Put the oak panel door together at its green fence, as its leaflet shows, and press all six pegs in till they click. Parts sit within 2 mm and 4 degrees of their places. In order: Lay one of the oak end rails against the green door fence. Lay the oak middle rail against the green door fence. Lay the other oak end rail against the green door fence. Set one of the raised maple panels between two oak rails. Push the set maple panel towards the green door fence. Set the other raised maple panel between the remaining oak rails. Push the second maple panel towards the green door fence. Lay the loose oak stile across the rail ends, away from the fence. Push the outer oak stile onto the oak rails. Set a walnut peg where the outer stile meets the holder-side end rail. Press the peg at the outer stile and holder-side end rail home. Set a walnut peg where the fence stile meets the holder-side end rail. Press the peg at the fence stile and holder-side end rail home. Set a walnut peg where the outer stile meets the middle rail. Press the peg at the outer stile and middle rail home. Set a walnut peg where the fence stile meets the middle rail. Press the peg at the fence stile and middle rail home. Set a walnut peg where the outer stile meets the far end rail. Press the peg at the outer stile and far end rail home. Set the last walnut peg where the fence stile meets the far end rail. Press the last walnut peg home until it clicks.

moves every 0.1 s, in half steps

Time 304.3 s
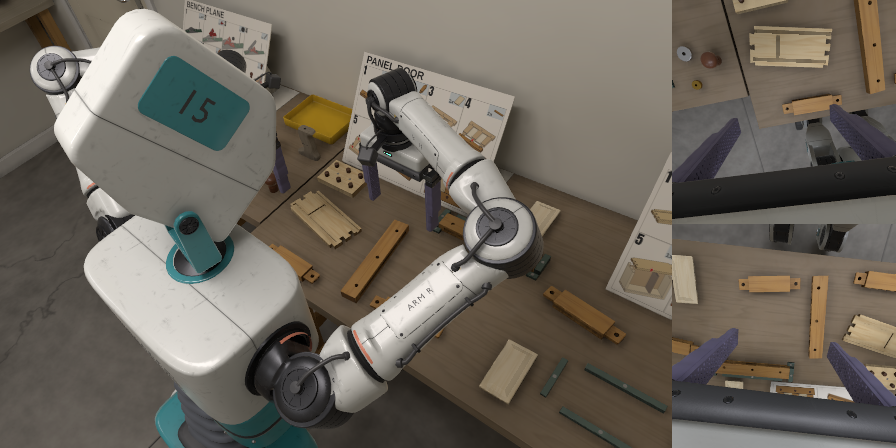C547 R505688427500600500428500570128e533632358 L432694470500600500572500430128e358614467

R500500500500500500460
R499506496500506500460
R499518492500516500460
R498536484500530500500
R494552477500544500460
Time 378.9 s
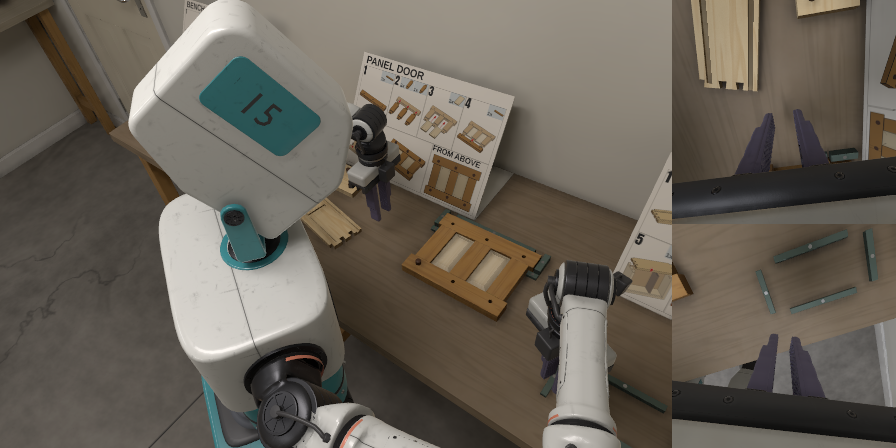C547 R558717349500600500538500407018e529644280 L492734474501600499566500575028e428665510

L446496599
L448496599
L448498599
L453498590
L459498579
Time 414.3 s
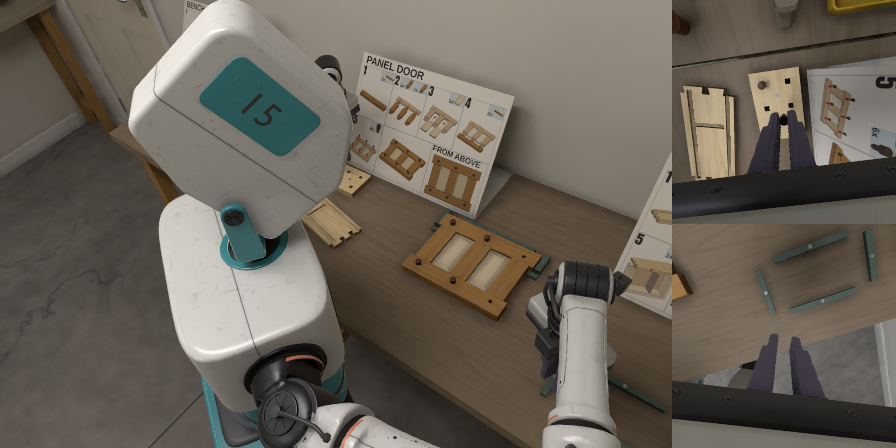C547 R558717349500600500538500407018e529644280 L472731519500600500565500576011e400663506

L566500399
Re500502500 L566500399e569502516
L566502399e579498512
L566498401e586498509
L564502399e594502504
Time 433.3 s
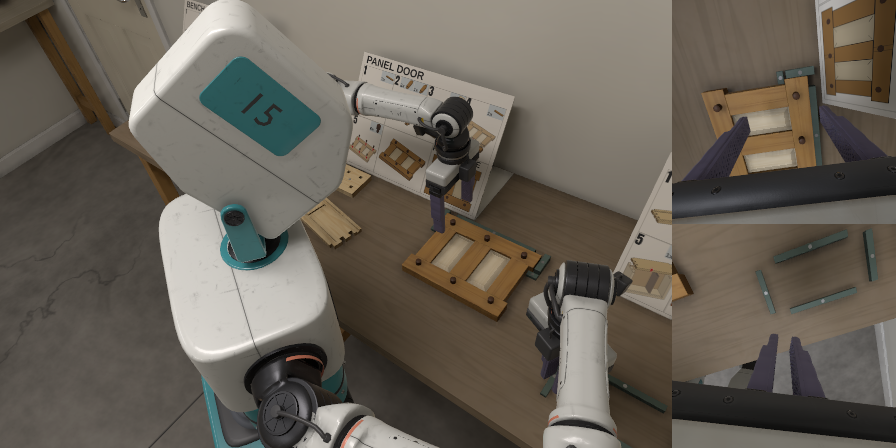C547 R558717349500600500538500407018e529644280 L531725458502600500566499575100e469663495

L402472561e409482552
L409476556
L418478549
L439482538
L461488524
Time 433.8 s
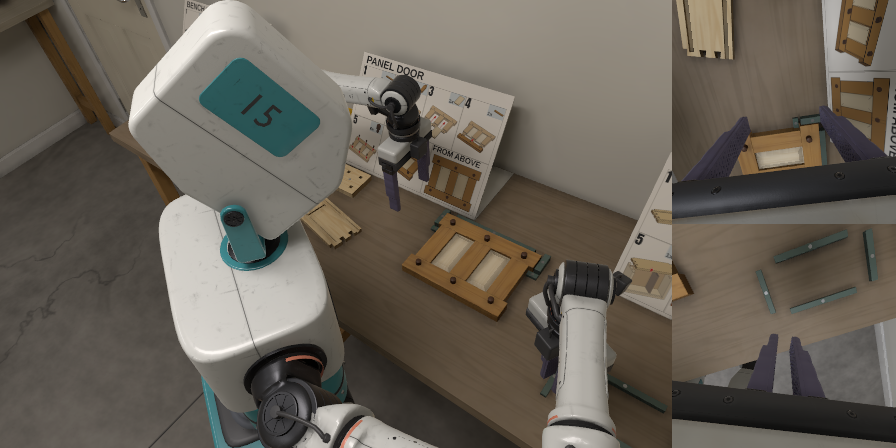C547 R557716349500600500538500407018e529644280 L510719471501600500566499575100e445661507

L481494511
hold
hold
hold
hold
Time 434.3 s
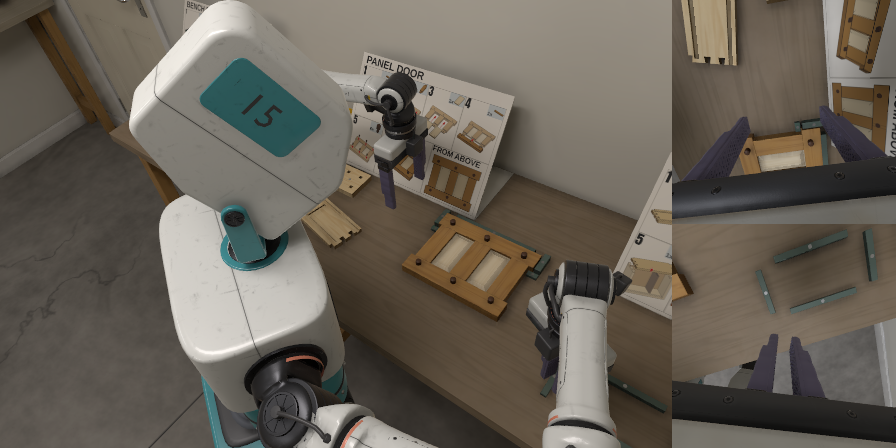C547 R558717349500600500538500407018e529644280 L509719471500600500566500575100e443661507

hold
hold
hold
hold
hold
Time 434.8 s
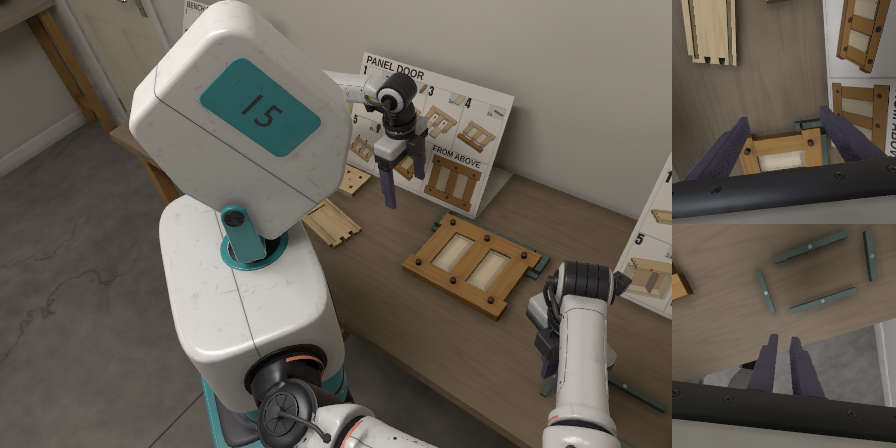C547 R558717349500600500538500407018e529644280 L509719471500600500566500575100e443661507

done
